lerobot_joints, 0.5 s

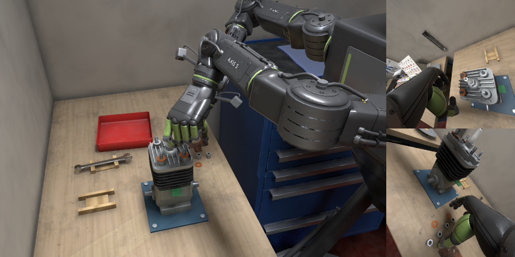R joints 69 89 -100 128 43 -35 42, 363 -319 56, 0 0 -100, 94 33 0, 91, tips 15 -7 124, 24 99 126, 6 100 125, -10 40 66, -22 39 60. L joints 96 -18 -91 73 64 -108 107, 445 -146 226, -4 10 -99, -92 -40 0, 18, tips 17 -23 106, 17 -70 108, 6 -44 74, -10 -40 66, -21 -39 60. Torso joints 432. Base. Camera 666 440 706, -31 -76 -57, -93 38 0
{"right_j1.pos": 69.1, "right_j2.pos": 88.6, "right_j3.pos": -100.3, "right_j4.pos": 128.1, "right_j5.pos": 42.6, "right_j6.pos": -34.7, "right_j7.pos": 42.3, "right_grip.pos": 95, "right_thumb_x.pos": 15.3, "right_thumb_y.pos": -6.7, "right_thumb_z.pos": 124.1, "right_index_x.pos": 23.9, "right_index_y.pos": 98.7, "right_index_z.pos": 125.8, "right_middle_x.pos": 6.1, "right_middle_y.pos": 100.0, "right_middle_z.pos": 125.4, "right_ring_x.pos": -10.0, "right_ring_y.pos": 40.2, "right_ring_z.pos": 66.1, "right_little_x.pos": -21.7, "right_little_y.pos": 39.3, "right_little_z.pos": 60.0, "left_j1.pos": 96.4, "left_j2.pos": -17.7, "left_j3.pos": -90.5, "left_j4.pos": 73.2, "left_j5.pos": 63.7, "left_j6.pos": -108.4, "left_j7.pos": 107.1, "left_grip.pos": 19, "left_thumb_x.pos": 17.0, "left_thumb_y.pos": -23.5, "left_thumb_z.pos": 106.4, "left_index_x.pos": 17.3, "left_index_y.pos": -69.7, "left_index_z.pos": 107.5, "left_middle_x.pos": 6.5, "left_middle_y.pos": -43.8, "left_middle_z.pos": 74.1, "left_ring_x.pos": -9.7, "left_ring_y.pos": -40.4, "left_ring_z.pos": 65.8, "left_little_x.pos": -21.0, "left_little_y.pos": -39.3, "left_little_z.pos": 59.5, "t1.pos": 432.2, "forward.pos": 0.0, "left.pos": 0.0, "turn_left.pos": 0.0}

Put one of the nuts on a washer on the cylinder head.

{"right_j1.pos": 71.1, "right_j2.pos": 87.3, "right_j3.pos": -99.8, "right_j4.pos": 116.6, "right_j5.pos": 89.1, "right_j6.pos": -27.5, "right_j7.pos": -20.2, "right_grip.pos": 49, "right_thumb_x.pos": 15.3, "right_thumb_y.pos": 17.7, "right_thumb_z.pos": 124.4, "right_index_x.pos": 23.8, "right_index_y.pos": 76.7, "right_index_z.pos": 125.5, "right_middle_x.pos": 6.0, "right_middle_y.pos": 77.2, "right_middle_z.pos": 125.3, "right_ring_x.pos": -10.0, "right_ring_y.pos": 40.2, "right_ring_z.pos": 66.8, "right_little_x.pos": -21.5, "right_little_y.pos": 39.4, "right_little_z.pos": 60.1, "left_j1.pos": 101.0, "left_j2.pos": -6.9, "left_j3.pos": -92.8, "left_j4.pos": 90.0, "left_j5.pos": 68.0, "left_j6.pos": -103.7, "left_j7.pos": 107.9, "left_grip.pos": 19, "left_thumb_x.pos": 17.2, "left_thumb_y.pos": -22.9, "left_thumb_z.pos": 106.5, "left_index_x.pos": 17.3, "left_index_y.pos": -69.8, "left_index_z.pos": 107.5, "left_middle_x.pos": 6.5, "left_middle_y.pos": -43.9, "left_middle_z.pos": 73.6, "left_ring_x.pos": -9.7, "left_ring_y.pos": -40.4, "left_ring_z.pos": 65.8, "left_little_x.pos": -20.7, "left_little_y.pos": -39.3, "left_little_z.pos": 59.7, "t1.pos": 432.3, "forward.pos": 0.0, "left.pos": -0.1, "turn_left.pos": 0.0}
